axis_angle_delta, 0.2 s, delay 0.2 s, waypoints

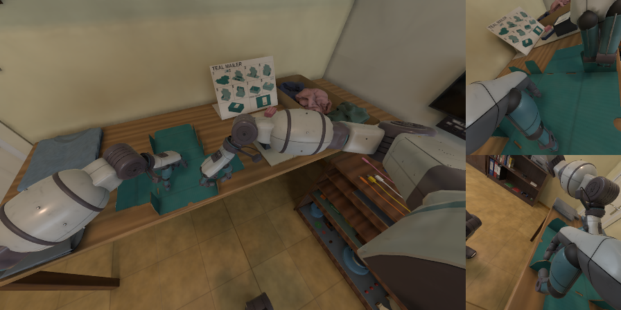R 535 -111 52, 0 0 -100, 5 100 0, 11, tips 24 35 134, 26 78 136, 8 54 93. L 662 30 20, 0 -1 -100, -66 75 -1, 76, tips 20 8 153, 20 -121 155, 9 -56 79. Base. Camera 214 -33 592, 60 -27 -75, -42 -91 0

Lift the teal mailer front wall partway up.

right position: 0.2 0.0 -0.1; rotation: 0.06 1.00 0.00 0.1; gripper: 0.3; thumb: 0.0 0.5 0.0; index: 0.1 -0.8 0.0; middle: 0.0 0.0 0.0
left position: -0.1 0.2 -1.7; rotation: 0.45 0.85 0.26 0.7; gripper: 6.0; thumb: 0.1 -0.6 0.1; index: 0.1 0.3 0.1; middle: 0.0 0.1 0.2
base: 0.0 0.0 0.0
